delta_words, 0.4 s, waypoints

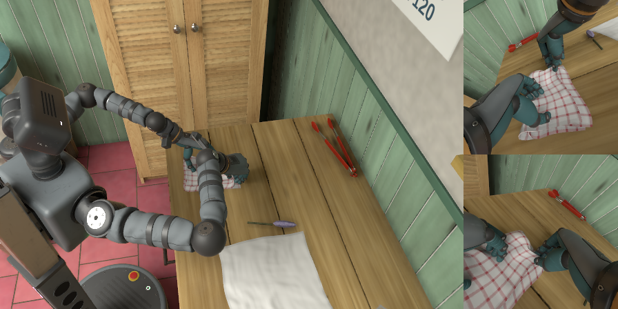R 5 995 788, -6 99 15, 85 -3 53, 0, tips 15 38 125, 21 53 126, 4 54 127, -12 47 122, -27 49 110. L -96 1008 832, 16 96 -25, -96 10 -25, 44, tips 15 -17 124, 21 -76 126, 4 -77 125, -13 -77 121, -28 -79 109. Camera 1879, 0 75 66, 100 0 0

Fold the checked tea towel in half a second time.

R left 2 down 2 near 14 tipnear 2 cw 1 tipright 1 close 1t502527489i499485494m501490495r500501500l500500500 L down 2 tipaway 0 close 1t499500500i500500500r500500500l500500500
